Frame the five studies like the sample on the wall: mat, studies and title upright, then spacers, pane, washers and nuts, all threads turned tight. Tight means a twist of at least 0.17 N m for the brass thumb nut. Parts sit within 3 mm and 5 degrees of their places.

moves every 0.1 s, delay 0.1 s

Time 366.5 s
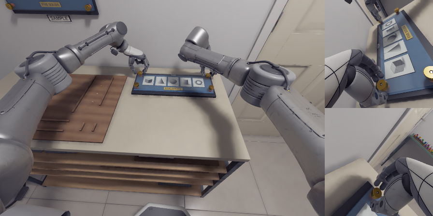C548 R562614416501600500598499522033t515526634i525575635m506575635r489544571e571562327 L466614422501600500404501473033t515474634i525425636m507425635r489456571e413560335

R501499498500480500500 L501499498500488501500
R502499498500467500500e544500489 L500498498500479500500
R501499498500456501500 L500498498500471500500
R501499497500450501500 L501499497501468500500e479497492
R502499498500448501500 L501499498501468500500
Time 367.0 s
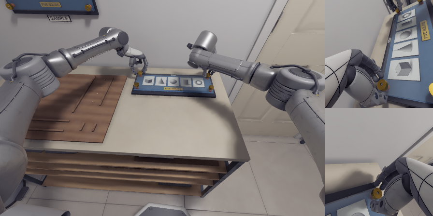C548 R562614416501600500572499569033t515526634i525575635m506575635r490544571e589562322 L466614422500600499419499441033t515474634i525425636m507425635r489456571e405560332

R502499498500447501500e542495480 L501498499501468499500
R501499499500447501500 L501500498500467499500
R501499499500448502500 L501500498500467500500
R501498499500450502500 L501499499500468500500
R502498500501452502500e502487500 L501499499500470500500
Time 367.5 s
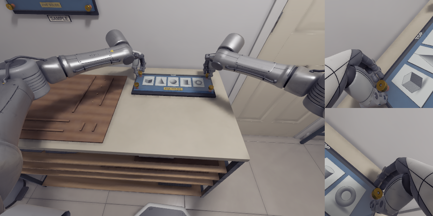C548 R562614416501600499485501599033t515526634i525575635m506575635r490544571e609559313 L466614422500600500466500406033t515474634i525425636m507425635r489456571e399560330

R501498500501455501500 L500500499500472500500
R501497500501459501500 L500500499500474501500
R499497500500466501500 L500500499500478501500
R499498499500475501500 L500499499500484500500
R499498498
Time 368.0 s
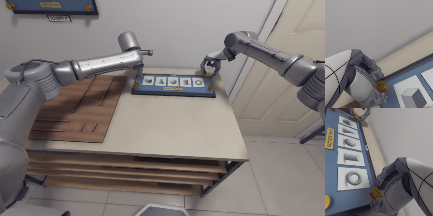C548 R563614416500600500423500563032t515526634i525575635m506575635r490544571e605556316 L466614422500600500511500401033t515474634i525425636m507425635r489456571e405564332

R500498498500496500500
R500498498 L500499498500500501500
hold
hold
R500499498t500501500i500498500m500498500 L500499498t500498500i500503500m500503500
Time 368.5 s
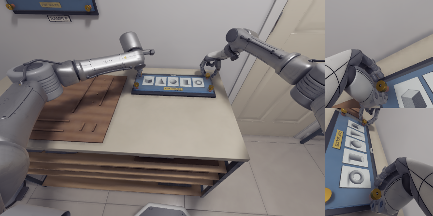C548 R563614416499600500418499557032t515526634i525575635m506575635r490544571e602557318 L466614422500600500515500401033t515474634i525425636m507425635r489456571e406564332

R500499497t501504500i500495500m500495500 L501499497t501495500i500506500m500505500
Rt501508500i500492500 L500499497t501492501m500505500
Rt501508500i500496500m500496500 Lt501496501i500506500m500505500
Rt500502500i500496500m500496500 Lt501496500i500505500m500505500
Rt499497500i500497500m500496500 Lt500499499i500501499m500501499
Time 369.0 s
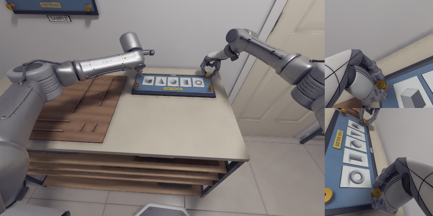C548 R563614416500600500418499558020t516533634i525569635m506570635r490544571e603557317 L466614421500600500515500401021t515468635i525431636m507431636r489456571e406564332

Rt500502500i500499500m500499500 Lt501493498i500503499m499503499r500500499
Rt501508498i499497499m500497498r500500498 Lt501487496i499505498m499505497r500500497
Rt501513497i499495498m500496498r500500497 Lt501485496i499507498m499507498
Rt501511497r500500497 Lt501486496i499507498m500506497r500500497
R500499498t501512497i499494498m500494498r500500497 L500498499t501486496i499508498m500507498r500500497
Rt500512497r500500497 Lt501486496r500500497
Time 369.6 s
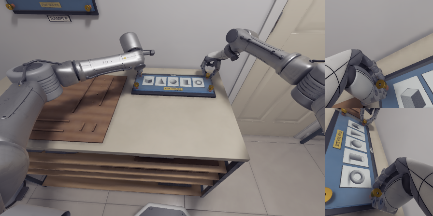C548 R563614416500600500418499558018t516534634i525567635m507568635r490544568e603557317 L466614421500600500515500401017t516466634i526433635m507432635r489456567e406564332

Rt500512497i499494498r500500497 L501497499t501486496r500500497
Rt500512497r500500497 Lt501486496r500499497
Rt500512496i499493498r500501497 Lt501486496i499507498r500499497
Rt500513496m500494498r500501497 Lt501486496i499506498m500506497r500499497
R501499498500510500500t501521493i499490497m500490496 L500498499500506500500t501479493i498510497m500510496r500499498
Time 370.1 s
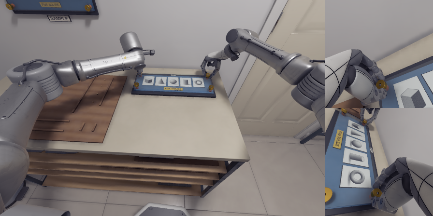C548 R563614416500600500418500558017t516534634i525566635m507568635r490544563e603557317 L467614421500600500515500401017t516466634i526433635m507433635r489455563e406564332

R501499498500527499500t502526490i498487496m499487495r499501498e518492491 L500498499500516500500t502473489i498513495m499513494r500499499
R500499497500539500500t502527490 L500498498500524500500t502472489i498513495r500498499
R499499497501544501500t502527489i497486495m499486494r500501499e515510490 L500498499500527499500t502471489i498515495m499513494e489493496
R500499498501545500500t502526490i498487495m500485493r500501499e504528493 L500498499500528499500t502473489
R502499499501535500500t502525490i498489496m500483492 L500497500501522499500t502473489
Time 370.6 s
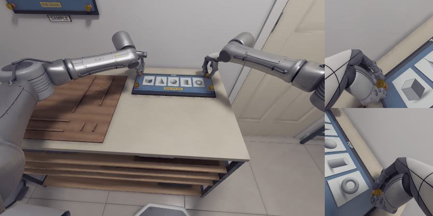C548 R563614415500600500462500593015t516536633i526564635m506570636r489546561e611556313 L467614421500600500480500402015t516465634i526433635m505434635r489453560e401562331

R502499500501517500500t501525490i498489496m499481492 Lt502473489
R503499500501505500500t501525490i498492497m498480491 L501497499500503500500t502474490i496517494
Rt501525490m498481492 L501497498t501474490m501511495
Rt501525490 Lt501475491i496516494
Rt501526490 L501498498500511500500t501475491m501510495
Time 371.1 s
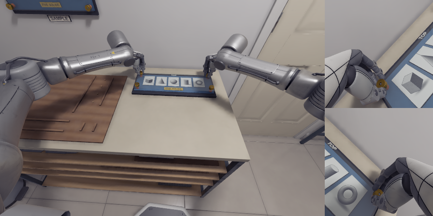C548 R562614415500600501484499599012t516536633i525561634m506569635r489546560e611561312 L466614421500600500466500406015t516464633i527432636m506435635r489453560e399561329

Rt501526490 L501498498500527500500t501476491
Rt501526490 L502497498500527500500t500477491
Rt501526490i498494498 L503497498500514500500t500478492i497519494
Rt501526490 Lt500479492i497520493m500508496
Rt501525490 Lt500479492
